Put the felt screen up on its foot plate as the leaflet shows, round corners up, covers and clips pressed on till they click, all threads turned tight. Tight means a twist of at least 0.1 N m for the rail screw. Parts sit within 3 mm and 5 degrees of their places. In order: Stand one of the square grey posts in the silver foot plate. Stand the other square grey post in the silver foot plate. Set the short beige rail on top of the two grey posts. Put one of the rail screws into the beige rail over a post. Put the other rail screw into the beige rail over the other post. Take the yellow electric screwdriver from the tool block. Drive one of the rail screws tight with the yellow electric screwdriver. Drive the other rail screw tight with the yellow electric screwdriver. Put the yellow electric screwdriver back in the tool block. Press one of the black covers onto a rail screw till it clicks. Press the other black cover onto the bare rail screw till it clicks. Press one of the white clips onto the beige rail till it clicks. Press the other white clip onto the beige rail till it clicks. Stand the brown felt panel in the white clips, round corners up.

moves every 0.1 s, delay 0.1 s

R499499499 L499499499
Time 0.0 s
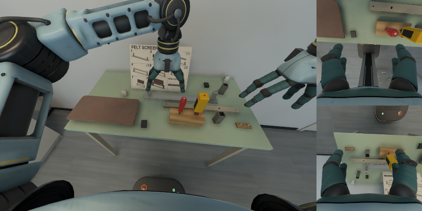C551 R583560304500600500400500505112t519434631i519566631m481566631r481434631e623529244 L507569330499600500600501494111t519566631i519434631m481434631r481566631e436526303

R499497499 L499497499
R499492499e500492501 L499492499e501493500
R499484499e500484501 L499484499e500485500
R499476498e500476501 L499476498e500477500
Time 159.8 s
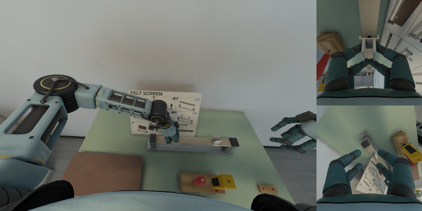C551 R611594289486598511439500421034t518475631i519526632m481525631r481475631e623556209 L521632307537593498507500600020t519518629i519481630m481495626r481505626e427557307

hold
hold
hold
L500500498499500499500
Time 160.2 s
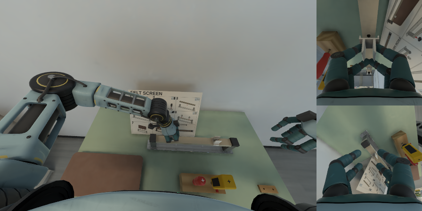C551 R611593289486598511439500421034t518475631i519526632m481525631r481475631e623556208 L520630307537593498507500600020t519518629i519481630m481495626r481505626e427556307

L501502498498501499500
L501508498
L500513499
L499513499
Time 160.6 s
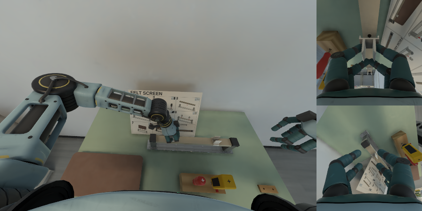C551 R611593289486598511439500421034t518475631i519526632m481525631r481475631e623556209 L521632307538592496507501600020t519518629i519481630m481495626r481505626e427557307

L499511499
L499509499
L499508499
L499508499
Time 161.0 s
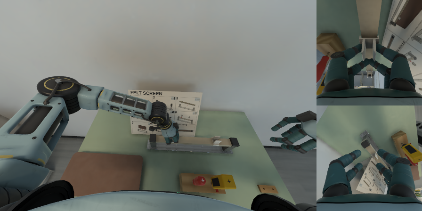C551 R611593289486598511439500421034t518475631i519526632m481525631r481475631e623556209 L521636307538592496507502600020t519518629i519481630m481495626r481505626e428560307

L499508499
L499508499t499483494i501530486
L498507499
L498507499
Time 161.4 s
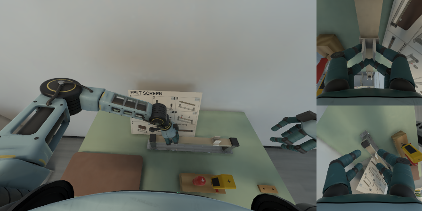C551 R611593289486598511439500421034t518475631i519526632m481525631r481475631e623556209 L521638307538592496508501600019t519518629i519482630m481495626r481505626e428561307

L499507499
hold
hold
hold
L498503499
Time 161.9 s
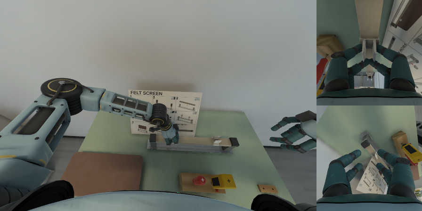C551 R611594289486598511439500421034t518475631i519526632m481525631r481475631e623556209 L521638307538593496507501600019t518518629i519482630m481495626r481505626e429561307

L498500499
L498497499
L498495499
L498495499
hold
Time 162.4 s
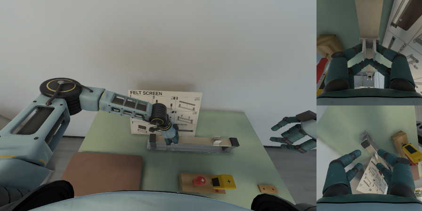C551 R610593289486598511439500421034t518475631i519526632m481525631r481475631e623556209 L521638306538593496507502600020t518518630i519482631m481495626r481505626e428561307

hold
Lt500490497i500515495m500507497r500493497
Lt500499500i500499500m500501500r500501500
Lt500502500i500498500m500498500r500502500
Lt500504499i500496499m500496500r500504500
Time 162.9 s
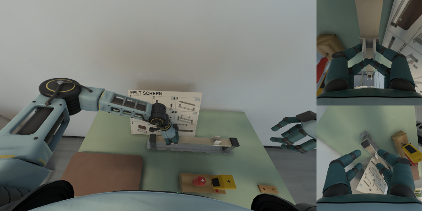C551 R610593289486598511439500421034t518475631i519526632m481525631r481475631e623556208 L521637306538592496507501600022t518519631i519480632m481494627r481507627e427560306

Lt500507500i500494500m500488502r500510502
Lt500507500m500486503r500513503
Lt500503501i500497500m500486504r500513504
Lm500490503r500510503
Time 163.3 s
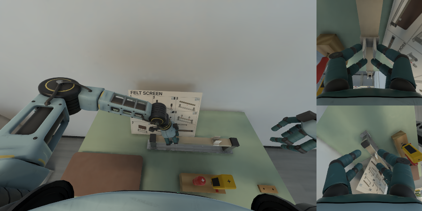C551 R611593289486598511439500421034t518475631i519526632m481525631r481475631e623556209 L521637306538592496507501600033t518525630i519476631m481485628r481514628e428560307

Lr500507502
Lm500496501
hold
hold
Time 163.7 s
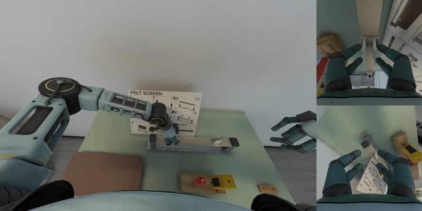C551 R611593289486598511439500421034t518475631i519526632m481525631r481475631e623556209 L521637306538592496507501600034t518525631i519475631m481476631r481524631e428560307

L500485499
L497471499499500500500
L483467499495499501500
L464473499490499502500
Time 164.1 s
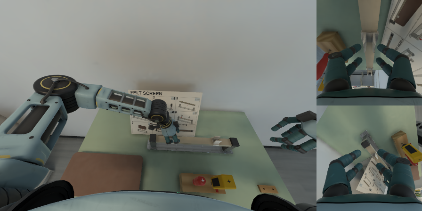C551 R611594289486598511439500421034t518475631i519526632m481525631r481475631e623556208 L520631306538592495507502600034t518525631i519475631m481475631r481525631e427558307

L445483500484498503500
L433491501481498504500
L427496501479497505500
L425499501478497506500e456500474
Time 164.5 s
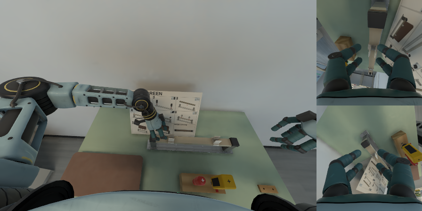C551 R611593289486598511439500421034t518475631i519526632m481525631r481475631e623556208 L498624306534591476503524597034t518525631i519475631m481475631r481525631e407556299

L425500500477497506500
L425501500477498505500
L424502500477498505500
L424505500477498505500
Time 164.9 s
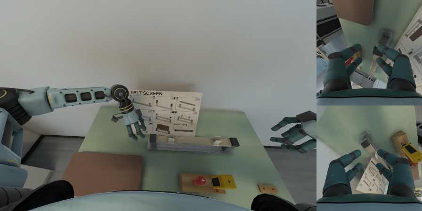C551 R611594289486598511439500421034t518475631i519526632m481525631r481475631e623556209 L471624306530583453498550587034t518525631i519475631m481475631r481525631e394557289

L427514500477497505500
L430526500477497505500
L435538499477498504500
L439546499478498504500
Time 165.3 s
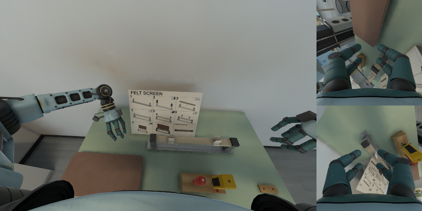C551 R611593289486598511439500421034t518475631i519526632m481525631r481475631e623556209 L449630307529570435492569572034t518525631i519475631m481475631r481525631e391560285

L443550499479498504500
L446552497480498504500
L459550490485499503500
L474546484490499503500
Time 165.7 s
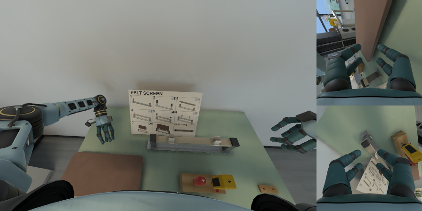C551 R611593289486598511439500421034t518475631i519526632m481525631r481475631e623556208 L427649305530550418488587548034t518525631i519475631m481475631r481525631e401575290

L489535482495500502500
L497524484
L500513490
hold
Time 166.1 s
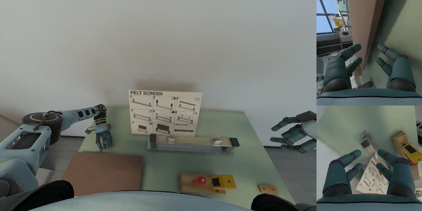C551 R611593289486598511439500421034t518475631i519526632m481525631r481475631e623556208 L425659300529546416486589544034t518525631i519475631m481475631r481525631e405582290

hold
hold
hold
L503503489500500501500
L507505480e489494495
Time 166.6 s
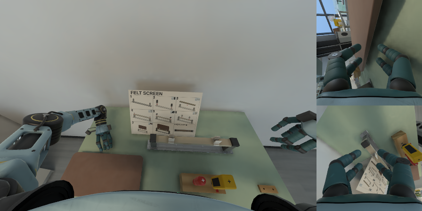C551 R611593289486598511439500421034t518475631i519526632m481525631r481475631e623556208 L425660300529546416486589544034t518525631i519475631m481475631r481525631e404582290

L509506473
L510504472
L509503474
L507502478
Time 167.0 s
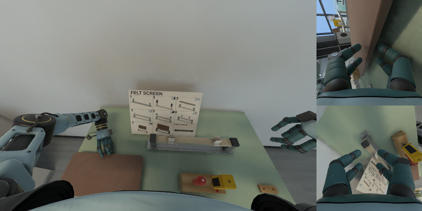C551 R611593289486598511439500421034t518475631i519526632m481525631r481475631e623556209 L428662291528547416485589544034t518525631i519475631m481475631r481525631e399579286

L504501486500499500500
hold
hold
hold
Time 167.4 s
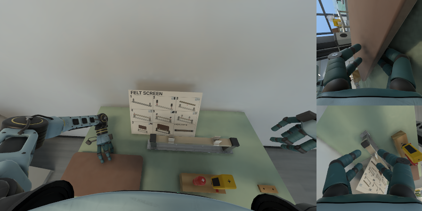C551 R611593289486598511439500421034t518475631i519526632m481525631r481475631e623556209 L429662286529547416485589544034t518525631i519475631m481475631r481525631e397579285

Lt500495500i500505500m500506500r500495500
hold
Lt500495500i500505500r500495500
Lt500495500i500505500m500506500r500495500
Lt500495500i500505500m500506500r500495500
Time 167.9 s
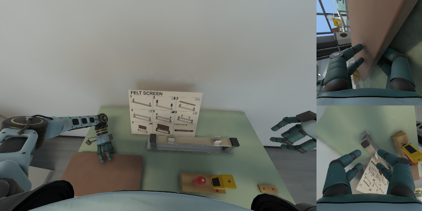C551 R611593289486598511439500421034t518475631i519526632m481525631r481475631e623556209 L429662286529546416485589544025t518521631i519479631m481480631r481521631e397579285

Lt500495500i500505500r500495500
Lt500495500i500505500m500506500r500495500
Lt501500500i500502500m500501500r500499500
Lt500491496i500513495m500515494r500487495
Lt500482492i500526487m500528486r500474487
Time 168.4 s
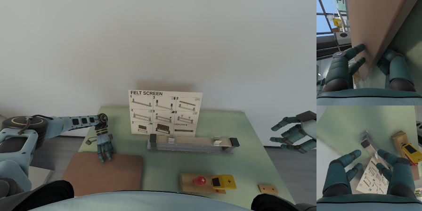C551 R611593289486598511439500421034t518475631i519526632m481525631r481475631e623556208 L429662286529546416485589544017t519517632i519483632m481483632r481517632e397579285

Lt500476487i500535479m500536477r500465479
Lt500477488i500533480m500535478
hold
Li500532481m500534479
Lt500478489
hold
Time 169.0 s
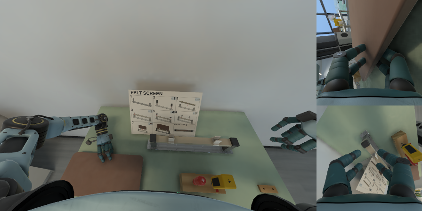C551 R611593289486598511439500421034t518475631i519526632m481525631r481475631e623556209 L430662286529545416486589543012t519515630i519486630m481486631r481514631e397579285

L499498499503500501500
L499487498510500501500
L499475495517500500500
L499466493522500500500
L499463491524500499500
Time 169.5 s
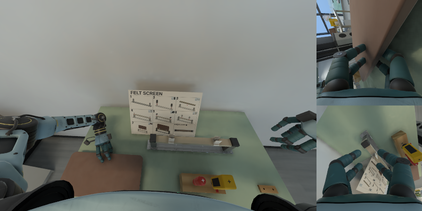C551 R611594289486598511439500421034t518475631i519526632m481525631r481475631e623556208 L429657285529556422486583554012t518515630i519486630m481485631r481514630e387570278

L499463489525500499500
L500463487524500499500
L500462486522500499500r500469481
L500461485520499499500
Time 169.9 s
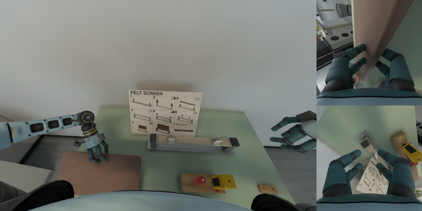C551 R611593289486598511439500421034t518475631i519526632m481525631r481475631e624556209 L429645282529577443487562577011t518514630i519486630m481485631r481513630e376559258

L500461485517499499500
L502462486515499499500t500480490i500532480m500536477r500471482
L511462490513500499500
L524462495511500499500
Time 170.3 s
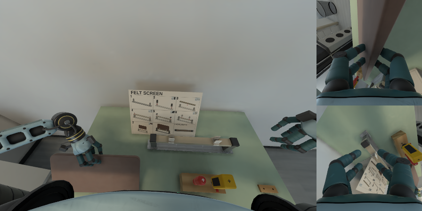C551 R611593289486598511439500421034t518475631i519526632m481525631r481475631e624556209 L430631278531587462487543589010t518512629i519485631m481485631r481512629e373554238

L543466503507500499500t500482492i500533479r500472484
L557471510503500499500
L566475514501501499500i500535478m500537476r500474486
L568476516501501499500e513500577
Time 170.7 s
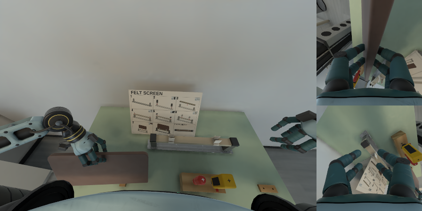C551 R611593289486598511439500421034t518475631i519526632m481525631r481475631e624556209 L443621279531590470487535593010t518511628i519485631m481484632r481511628e373554243

L569475516502500499500e522496579
L568475515503500499500e532492577
L569475514505500498500e540490572
L569475514506500498500e547486566
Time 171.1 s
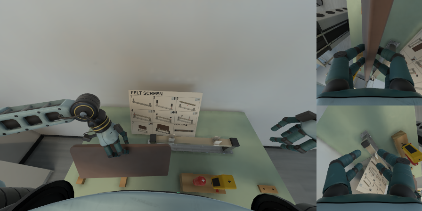C551 R611594289486598511439500421034t518475631i519526632m481525631r481475631e624556209 L470611286530592473488531594010t518511628i519485631m481484632r481511628e384553277

L569475515508501498500t500484493i500535477m500538475e554483560
L569475515509501498500e558481552
L569474515511501497500e561480543
L569475514513501497500e564480535
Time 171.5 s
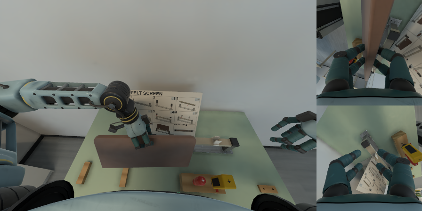C551 R611594289486598511439500421034t518475631i519526632m481525631r481475631e623556208 L495603292530594482490522597010t518511628i519485631m481484632r481511628e405546297

L568474514515502497500e565478527
L568474514517502497500e566476519
L568474514518502496500i500535476m500538474r500475486e566475511
L568475514520502496500
